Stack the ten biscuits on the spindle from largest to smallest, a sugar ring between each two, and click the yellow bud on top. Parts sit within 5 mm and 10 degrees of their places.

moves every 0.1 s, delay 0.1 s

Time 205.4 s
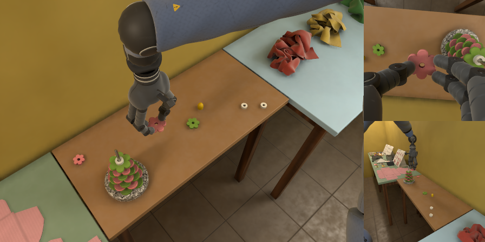C555 R477664366501600501424501435028t500474676i515524678m485524678e581548361

R460481466499501501500
R462486467
R466492470
R478503480
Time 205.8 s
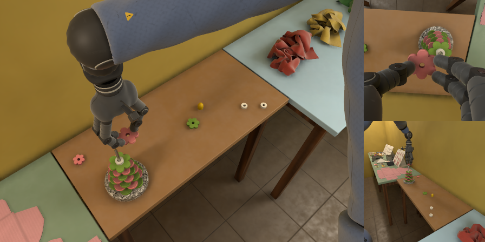C555 R460658352501600501423501436028t500474676i515524678m485524678e565542355

R492512492
R500510499
hold
R501498498
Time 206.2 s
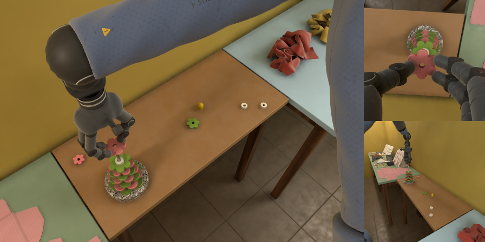C555 R456662349501600500423501436028t500474676i515524678m485524678e562544356

hold
hold
hold
R502498500
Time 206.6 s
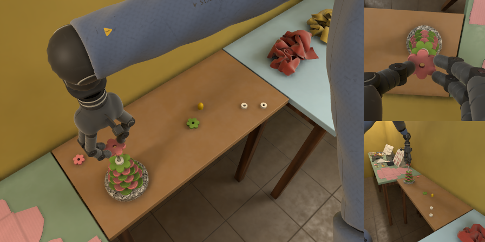C555 R456662348500600500423500436028t500474676i515524678m485524678e562544356

hold
hold
hold
R500501497
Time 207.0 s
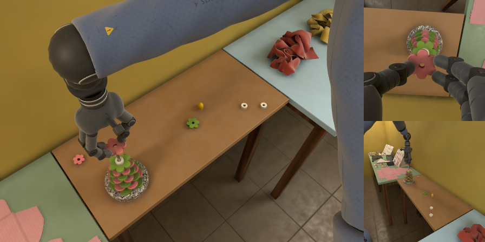C555 R456662348500600500423500436028t500474676i515524678m485524678e562544356

R500504497
R500506497
R500506498
R501505498
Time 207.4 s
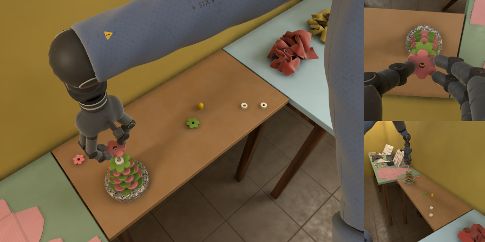C555 R455664348501600500423500436028t500474676i515524678m485524678e561545357

R501505499
R501506499
R501508499
R501512499
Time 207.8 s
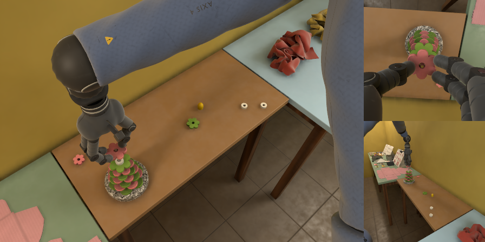C555 R456668348501600500423500436028t500474676i515524678m485524678e560547358

R501516499
R501517498
R501516498
R501512498
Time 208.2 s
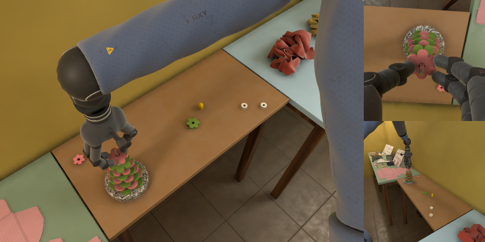C555 R455676348501600500423501436028t500474676i515524678m485524678e558550360

R501507499
R501502499
hold
hold
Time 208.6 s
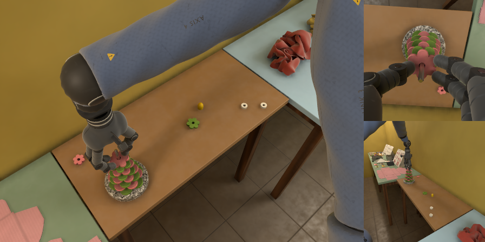C555 R456678348500600500423500436028t500474676i515524678m485524678e558551361

R501499499
Ri500491497
R501499499t500507497i500495498m500495498
R501499499t500498499i500503499m500503499
Rt500492500i500509500m500509500
Rt500491501i500510501m500510501
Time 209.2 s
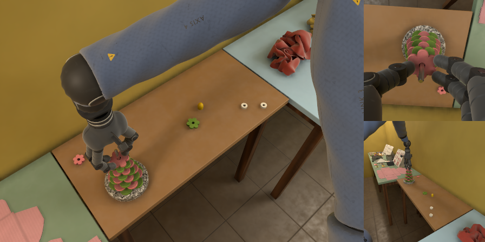C555 R456678348500600500423500436029t500473676i515525677m485525677e558551361

Ri500508501m500508501
R501496499i500503500m500503500
R501488499t500499500e501495496
R501479498
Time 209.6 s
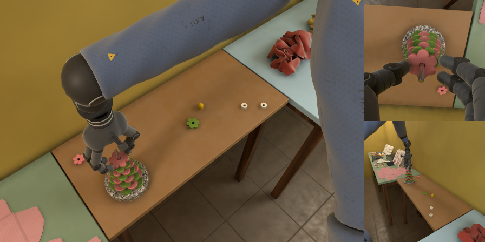C555 R456678348500600500423500436046t500465677i515533678m485533678e558550360

R501468498
R501463499
R500468499
R500478499
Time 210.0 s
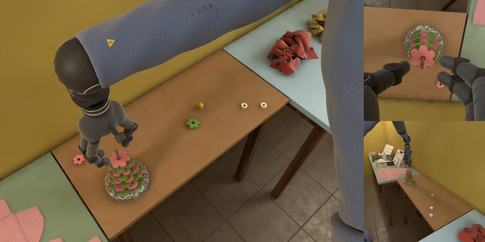C555 R456664348500600500423500436046t500465677i515533678m485533678e562544356

R500488499
hold
hold
Ri500501500
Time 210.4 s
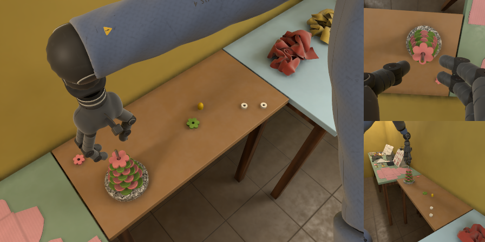C555 R455661348500600500423500436046t500465677i515533678m485533678e562543355

Rt500492503i500509503m500509503
Rt500476505i500527505m500527505
Rt500454503i500539503m500540503
R501498499t500452498i500548498m500548498
Rt500465495i500534495m500534495
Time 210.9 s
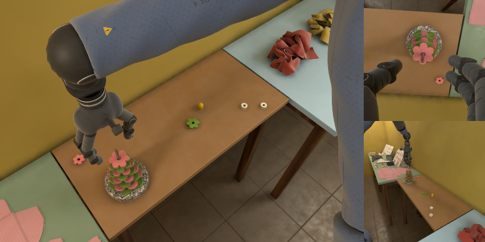C555 R456661348500600500423500436107t500433682i515563683m485563683e562543355

Ri500520495m500520495
Rm500507498
Rt500498499i500503499
R501497499t500504499i500496500m500495500
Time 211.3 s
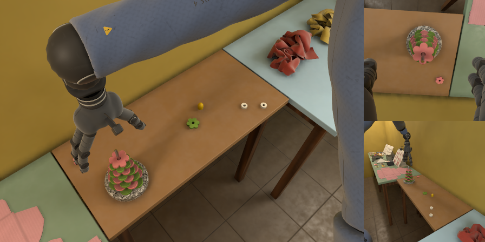C555 R456661348500600500423500436152t500408677i515590678m485590678e562543355

R504490501t500512499i500488500m500488500
R510485506i500488500m500489500
R523493515t500511499i500489499m500490499
R535506524t500508500i500489500m500489500
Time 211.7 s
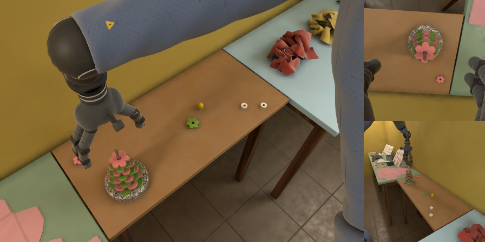C555 R458657350500600500423500436137t500420676i515578678m485579678e568543356

R542515530500499500500t500507500i500488500m500489500
R542519531500498500500t500506500i500488500m500488500
R541520528500498500500t500506500i500488500m500489500
R540520528t500507500i500488500m500489500
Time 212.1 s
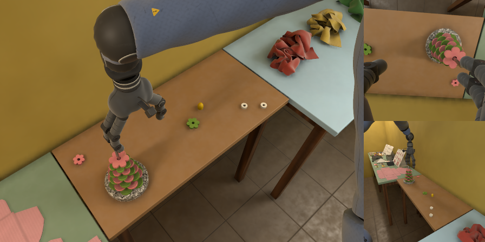C555 R476665363499600499424499435115t500428677i515565678m485566678e586552364

R541520528501499500500t500508500i500488500m500488500e535518510
R541520529500498500500t500509500i500488500m500488500
R541520529t500509500i500488496m500488499
R542521529501498499500t500509500i500488491m500488493
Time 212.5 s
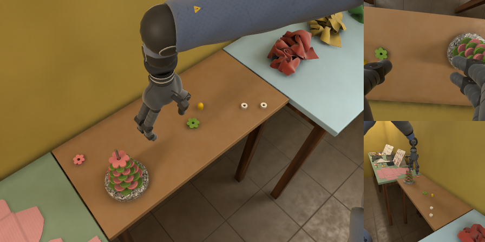C555 R493674376498600498426497433092t500438677i515551678m485552678e603560367

R541520529501498500500t500509500i500487485m500488488
R541520530t500509500i500488486m500487484
R541520530500499500500t500511496i500489491m500489488e524503495
R541520529500498500500t500512490i500490496m500490493
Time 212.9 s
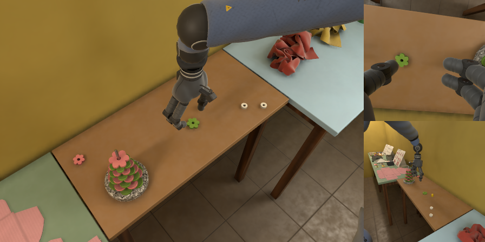C555 R510684389498600498427497431064t500448677i515534663m485535664e616563365

R541520528501498500500t500512486i500492499m500491498
R542520529501498500500t500512485i500495499m500494499
R542520529t500510491m500496500
R541521529500499500500t500508496
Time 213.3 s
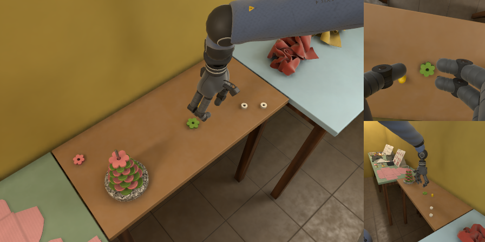C555 R528694402498600497430496429039t500464661i515526660m485526660e625564363

R541521529500498500500t500506499m500499500
R540520529t500505500
R541520529501499500500t500497501i500498500m500499500
R540522528501499500500t500502500i500499500
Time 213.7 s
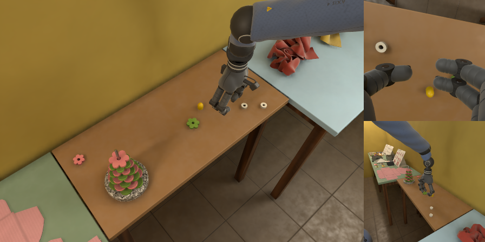C555 R545704415497600496431495428031t500472659i515525660m485525660e630565361

R536525526501499501500t500502500
R530528521
R519525512m500501500
R509519505501500499500
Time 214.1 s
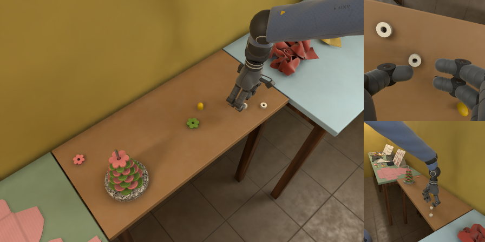C555 R560716425496600496432495427029t500473659i515524660m485524660e632569363

R502509501
hold
hold
hold
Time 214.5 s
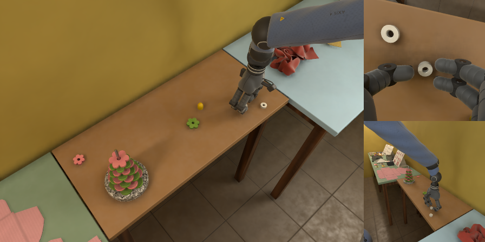C555 R561720426497600497432495427029t500473659i515524660m485525660e631571364

hold
R500499499
hold
R499499498
hold
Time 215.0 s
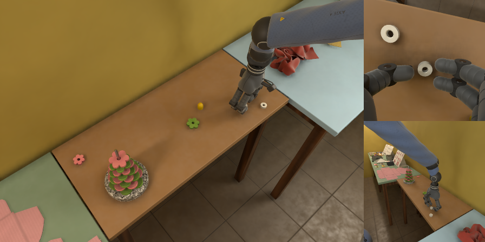C555 R561720426497600497432496427029t500473659i515524660m485525660e631571364

hold
hold
R501504500t500505500i500495500m500495500
R501509500
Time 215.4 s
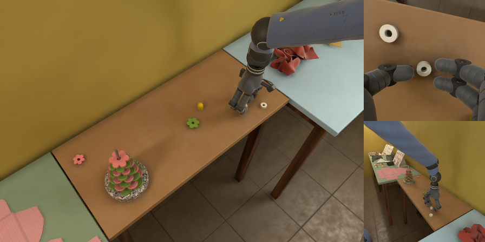C555 R561721426497600497432496427028t500474659i515524660m485525660e631571364

R500507500i500495500m500495500
Rt500503500i500495500m500495500
Rt500502500i500495500m500495500
Rt500503500i500495500m500495500
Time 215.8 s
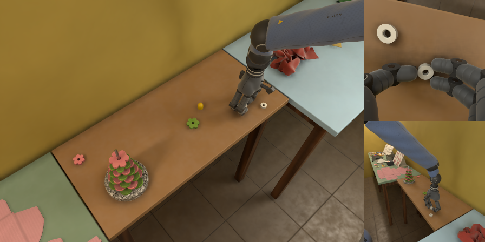C555 R561723426497600497432496427016t500479659i515517660m485518660e631572365

Rt500503500i500495500m500495500
Rt500499500i500499500m500499500
Rt500502499i500498499m500498499
Rt500504497i500496497m500496497
Rt500507497i500495497m500495497
R500497499
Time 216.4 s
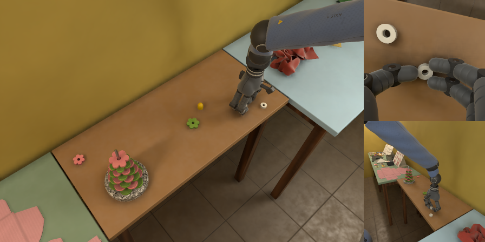C555 R561723426497600497432496427013t500480658i515515660m485516660e631572365

R498488497t500507497i500494497m500494497
R493478494
R483470486i500493497
R473467478
